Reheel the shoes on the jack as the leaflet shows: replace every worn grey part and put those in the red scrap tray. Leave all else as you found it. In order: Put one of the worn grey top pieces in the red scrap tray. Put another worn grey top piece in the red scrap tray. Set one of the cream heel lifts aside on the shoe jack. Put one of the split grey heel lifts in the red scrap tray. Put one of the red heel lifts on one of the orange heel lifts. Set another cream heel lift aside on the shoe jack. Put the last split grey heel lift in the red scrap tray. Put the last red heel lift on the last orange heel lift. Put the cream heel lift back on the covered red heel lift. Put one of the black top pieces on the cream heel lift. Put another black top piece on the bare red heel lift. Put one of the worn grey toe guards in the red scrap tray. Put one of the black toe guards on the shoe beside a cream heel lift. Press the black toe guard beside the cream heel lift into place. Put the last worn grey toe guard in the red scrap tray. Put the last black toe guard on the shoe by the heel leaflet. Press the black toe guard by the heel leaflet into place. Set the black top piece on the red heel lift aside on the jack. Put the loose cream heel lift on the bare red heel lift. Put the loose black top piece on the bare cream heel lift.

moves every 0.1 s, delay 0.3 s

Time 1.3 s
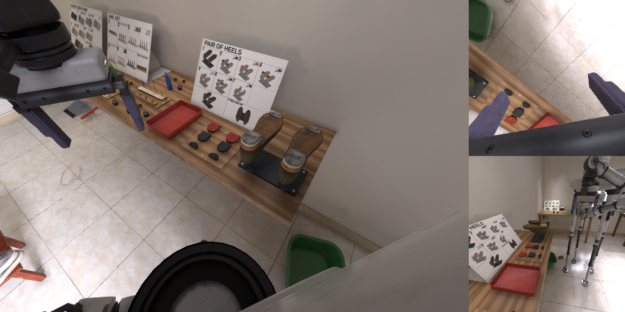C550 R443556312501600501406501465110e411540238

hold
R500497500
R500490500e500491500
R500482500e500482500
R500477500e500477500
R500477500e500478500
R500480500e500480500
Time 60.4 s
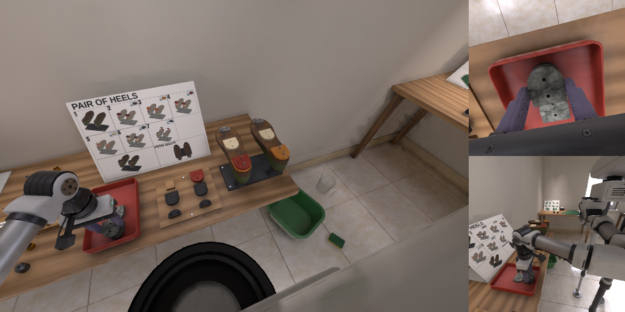C550 R406642301500600500406500465049e412582211

hold
hold
R500500500
R500500500500500500515
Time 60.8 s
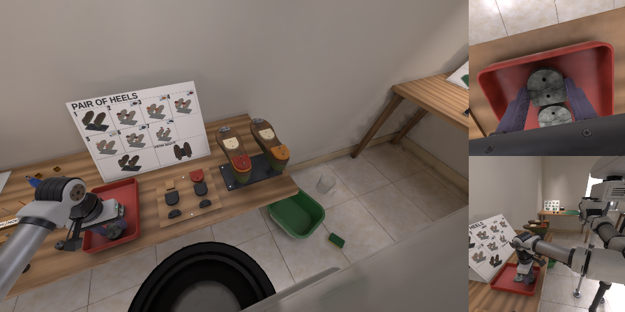C550 R406647302500600500406500465049e412585211

hold
hold
hold
hold
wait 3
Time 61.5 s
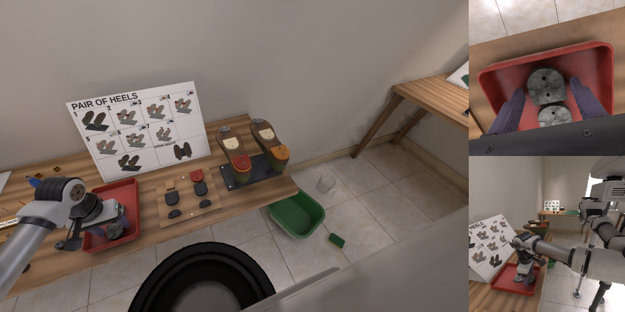C550 R406647302500600500406500465064e412585211

R500490500
R502479501
R510473508e496490507
R519474517
R529479525
R536485531
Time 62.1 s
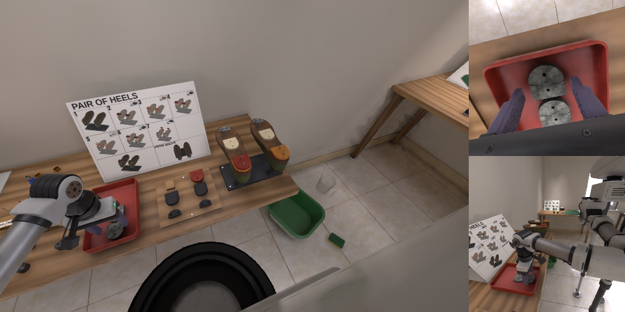C550 R406643302500600500406500465064e412582211

R540490534
R541493535
R540496535
R540498535e494500549
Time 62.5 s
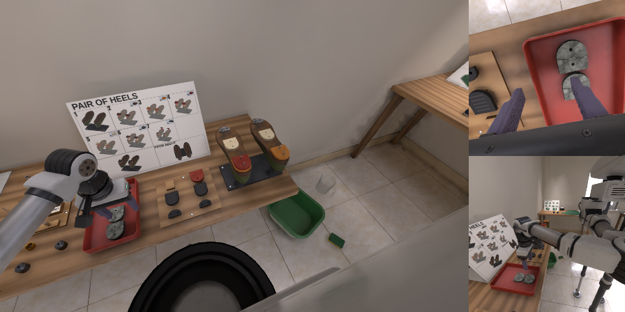C549 R418633312500600500406500465064e407579222

R541500535501500500500e497502551
R541501535e500501551
R540503534e504502553
R540505534
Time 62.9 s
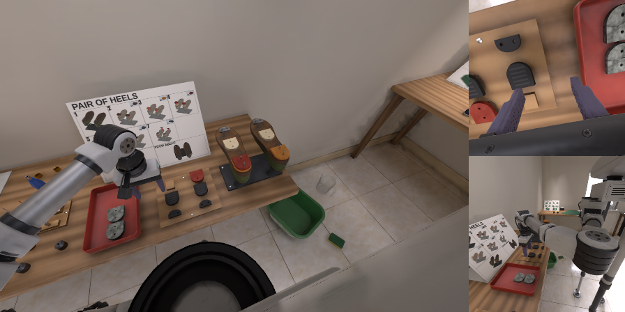C550 R433631325500600499406500465064e403577242

R538509532
R533510529
R523513520
R514513512
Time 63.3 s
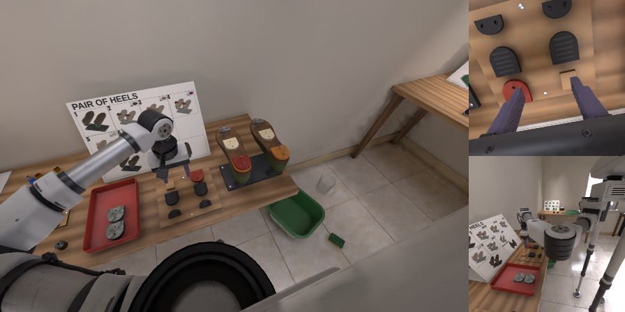C549 R454633342500600500406500465064e405578266

R506508506
R502503502
hold
hold
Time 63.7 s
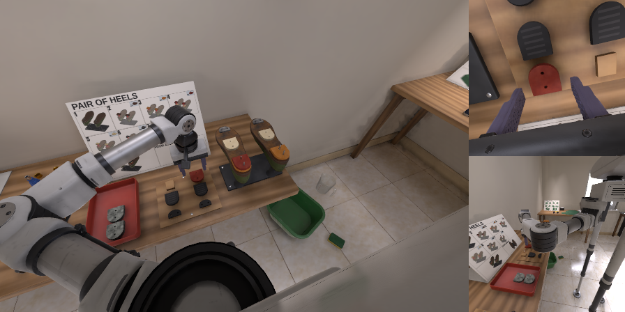C550 R464638351500600500406500465064e409579279

R500510500
R499519501
R499519501
R500514501
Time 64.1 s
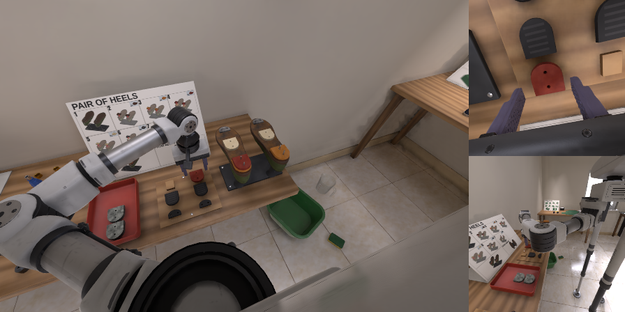C550 R465639352500600500406500465064e409580280

R500508500
hold
hold
hold
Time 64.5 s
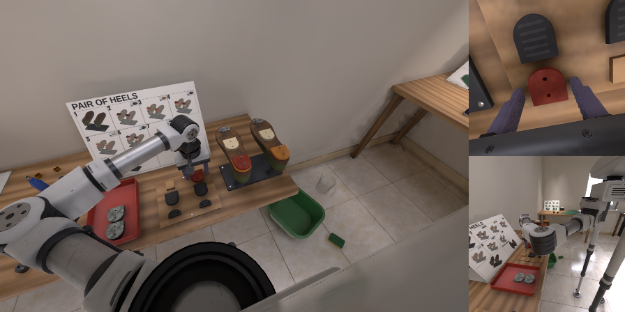C550 R465646352500600500406500465064e409583280

R500499500500500500478
hold
R500500500
hold
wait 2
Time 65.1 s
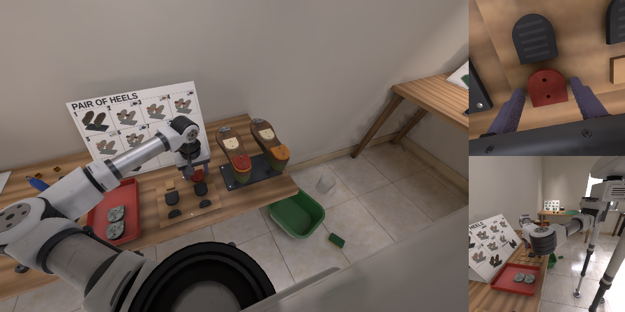C550 R465646352500600500406500465063e409584280

hold
hold
R500491500
R500481500
R500470500e500490501
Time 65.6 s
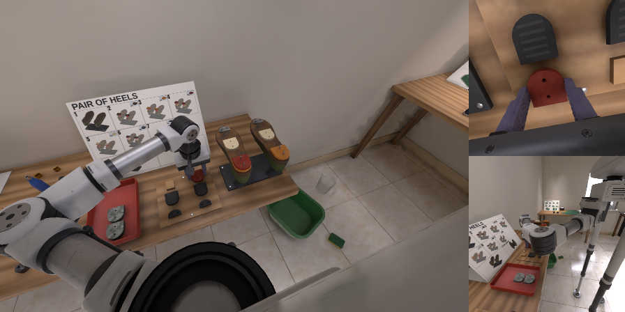C550 R465646352500600500406500465048e409584280

R501462501e500484502
R503454501
R505450500
R508448500
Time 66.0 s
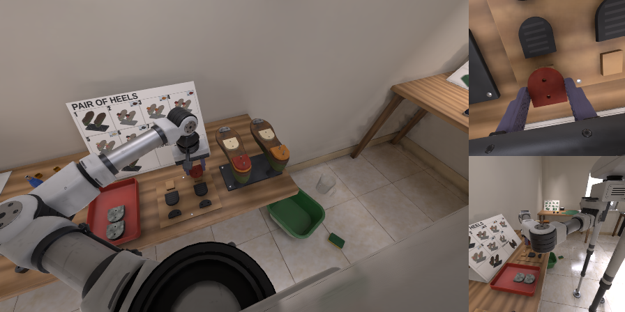C550 R465637352500600500406500465048e409581280

R511449500
R514450500e508464508
R518452500e511458508
R525454500e514463512
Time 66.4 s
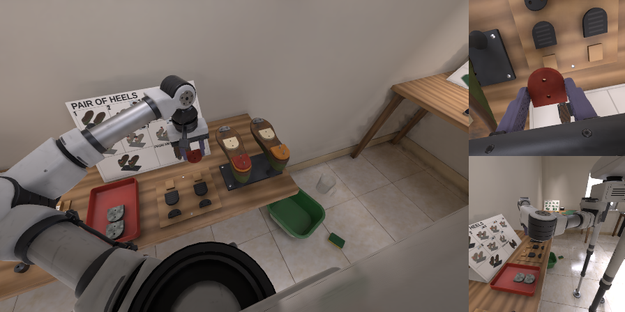C549 R468614352500600500406500465048e410569282

R531458500
R537465500
R542472500
R547480500
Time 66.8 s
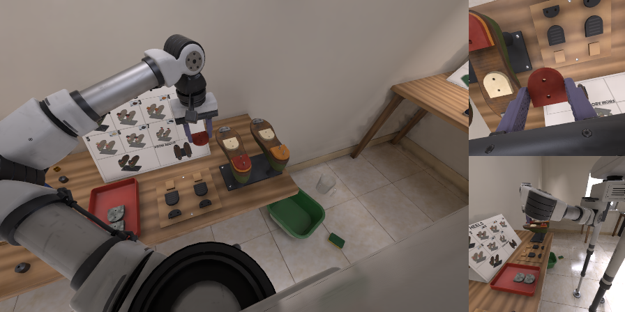C549 R477594352500600500406500465048e414553286

R550489500e526489531
R552498500e527496533
R552505499
R551511499
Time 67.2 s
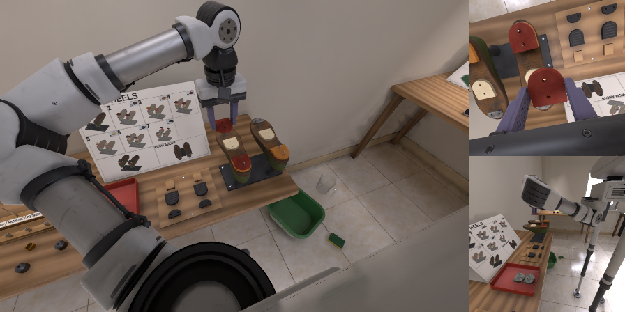C549 R496583351500600500406500465048e424544296

R550516500
R548521500
R545525500
R538527500
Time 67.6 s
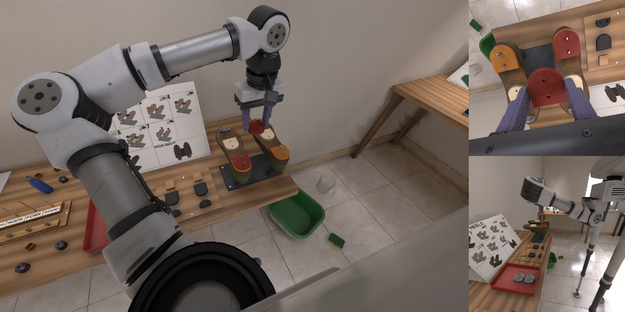C549 R518586351500600499406500465048e436542310

R528527500
R515523500
R505517500
R500509499
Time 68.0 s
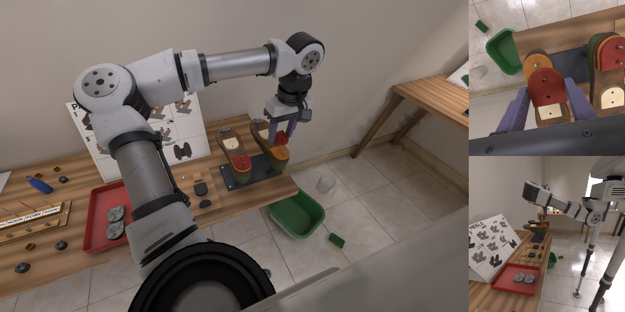C550 R535595351500600499406500465048e450544321

hold
hold
R500500500
hold
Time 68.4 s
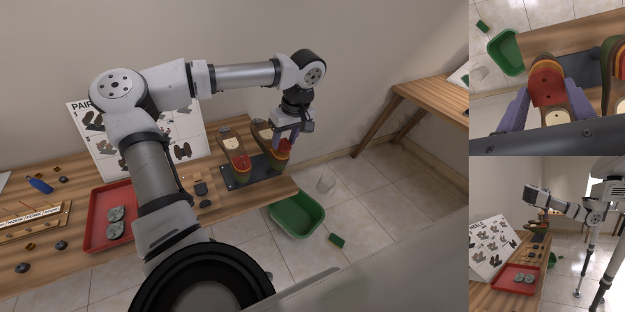C550 R539603350501600500406500465048e452547323

R500502500
R500505500
R500506499
R500505499
R500505500
R500505500
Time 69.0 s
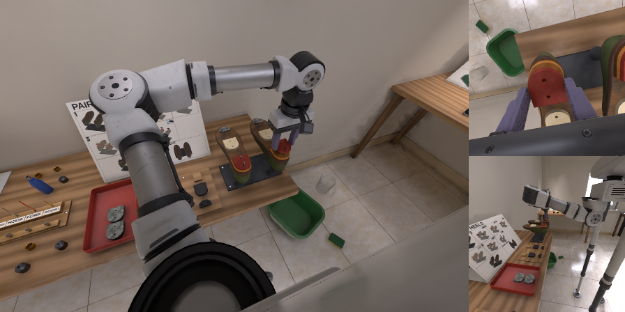C550 R539604350500600500406500465048e452548324

R501505500
R501504500
R500504500
R500505500
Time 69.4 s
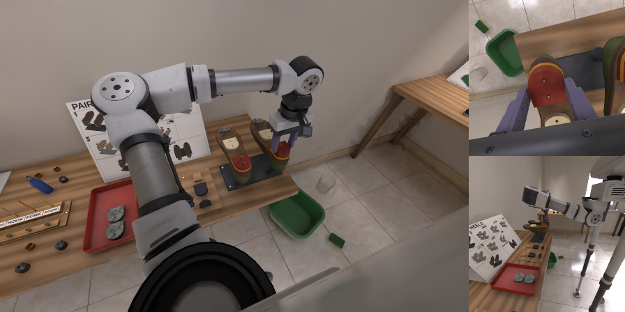C550 R539607350500600500406500465048e452549324

R500505500
R500505500
hold
hold
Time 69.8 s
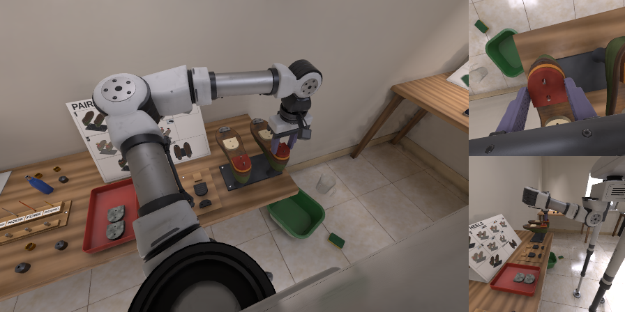C550 R539609350500600500406500465048e452549324

R500501500500500500516
hold
hold
hold
hold
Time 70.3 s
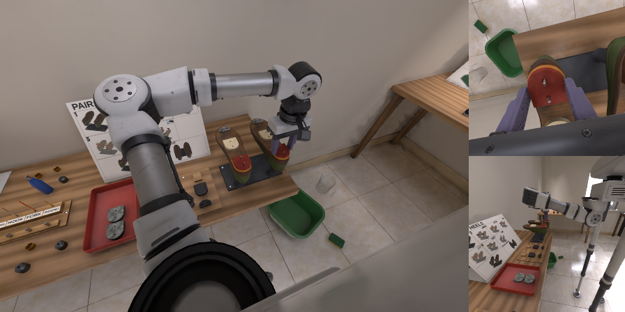C549 R539609350500600500406500465048e452550324

hold
R500487500
R499475502
R496473512
R492479523
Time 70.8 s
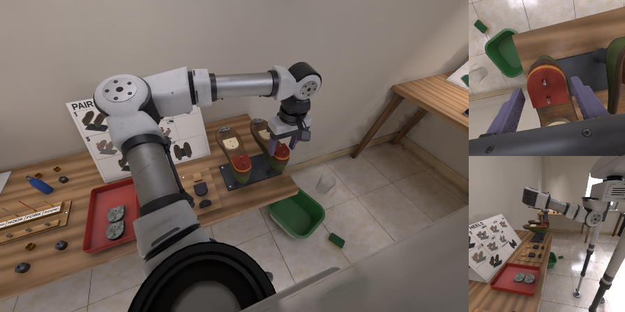C550 R539610350500600500406500465064e452550324

R487486535
R484493541
R486504539
R488514532
